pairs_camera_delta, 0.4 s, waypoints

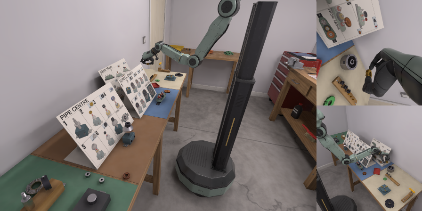R -104 -412 1649, 3 45 89, -99 -13 10, 15, tips 21 32 129, 24 78 131, 8 54 76, -14 52 68. Base. Camera 654, 3 -87 -49

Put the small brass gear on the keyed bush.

position x=+35 y=+68 z=-88 rotation rx=+0.6 ry=-23.5 rz=-13.8 grip=-15 thumb thumb_x=+0 thumb_y=+7 thumb_z=-3 index index_x=+1 index_y=-9 index_z=-4 middle middle_x=+0 middle_y=+0 middle_z=+0 ring ring_x=+0 ring_y=+0 ring_z=+0 | base forward=+0 left=+0 turn_left=+0.0
